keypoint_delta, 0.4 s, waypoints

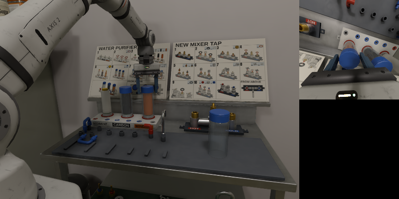R -17 184 872, 0 100 0, -99 0 -12, 67. Camera 343, -1 25 97, 100 4 0

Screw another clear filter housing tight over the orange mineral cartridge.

R500500501456500564544500433
